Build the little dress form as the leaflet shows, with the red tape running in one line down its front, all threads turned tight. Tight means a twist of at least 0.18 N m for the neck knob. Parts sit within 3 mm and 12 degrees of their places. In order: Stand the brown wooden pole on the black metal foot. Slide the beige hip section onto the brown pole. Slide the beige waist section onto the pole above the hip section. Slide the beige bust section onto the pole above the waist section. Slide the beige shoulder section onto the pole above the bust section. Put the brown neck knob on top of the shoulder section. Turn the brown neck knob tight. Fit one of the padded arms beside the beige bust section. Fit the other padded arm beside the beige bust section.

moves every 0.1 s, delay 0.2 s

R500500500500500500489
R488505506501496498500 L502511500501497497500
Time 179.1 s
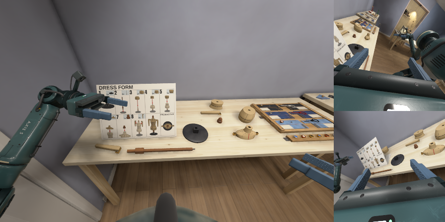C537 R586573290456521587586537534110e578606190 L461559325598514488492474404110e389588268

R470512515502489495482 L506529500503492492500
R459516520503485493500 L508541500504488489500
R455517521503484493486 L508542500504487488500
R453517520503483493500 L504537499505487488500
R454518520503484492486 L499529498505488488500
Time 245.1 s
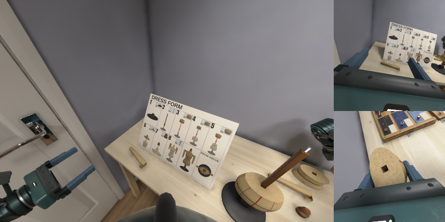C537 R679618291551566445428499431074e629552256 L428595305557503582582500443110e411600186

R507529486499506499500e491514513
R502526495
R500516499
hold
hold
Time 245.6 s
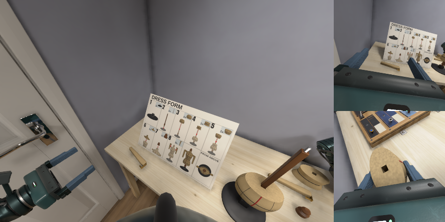C537 R685634280543564436417500444074e625561262 L428595304557503582582500443110e411600186

hold
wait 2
R499501501
R499503501
R499505500501500500500
R500500500500500500500
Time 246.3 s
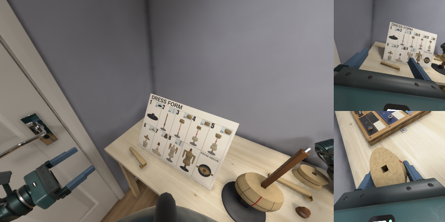C537 R685635281543564436417500444074e624562263 L428595305557503582582500443110e411600186

hold
R500500500500500501500
R500500500
hold
hold
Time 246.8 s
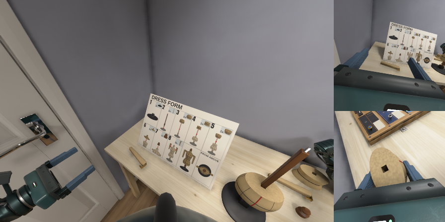C537 R685636281543564436417500444074e624562263 L428595305557503582582500443110e411600186

R500500500500500500526
hold
hold
hold
hold
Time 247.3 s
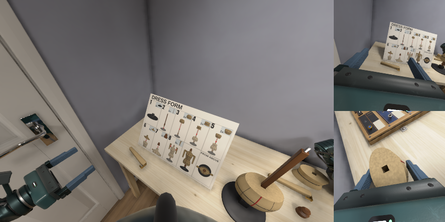C537 R685636281543564436417500444093e624562263 L428595305557503582582500443110e411600186

hold
R500499500500500500504
R495491508
R488481519500500500507
R482476525
R480478525
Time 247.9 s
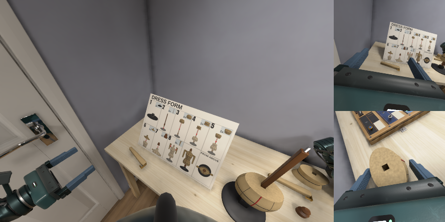C537 R683633283543564436417500444108e624561263 L428595305557503582582500443110e411600186

R477483526501499500500
R472488527502498501500
R467494528503497502500
R464498528503496503500
R462500528503496503500
